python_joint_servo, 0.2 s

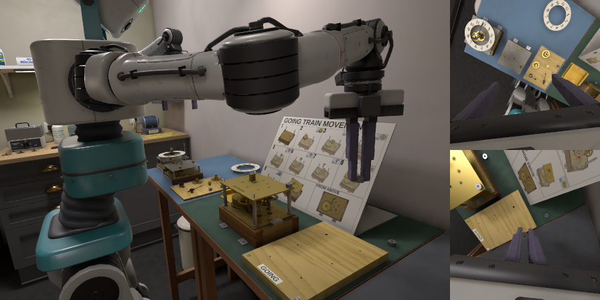R joints 81 66 -70 84 85 -101 -37, 479 -453 178, 0 0 -100, 81 -59 0, 13. L joints 118 57 -87 117 -63 106 -78, 353 239 317, 0 0 -100, 61 -79 0, 128. Torso joints 390. Base. Camera 1 -772 357, 46 86 -21, 87 -49 -7
right.servo_j([1.416, 1.159, -1.224, 1.470, 1.485, -1.768, -0.646])
right.gripper.move(0.013)
left.servo_j([2.065, 0.990, -1.516, 2.043, -1.105, 1.853, -1.362])
left.gripper.move(0.128)
torso.move(0.390)
base.move(0.000, 0.000, 0.000)

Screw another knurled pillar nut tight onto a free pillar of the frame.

right.servo_j([1.403, 1.209, -1.222, 1.604, 1.523, -1.769, -0.949])
right.gripper.move(0.000)
left.servo_j([2.064, 0.990, -1.516, 2.045, -1.107, 1.851, -1.361])
torso.move(0.391)
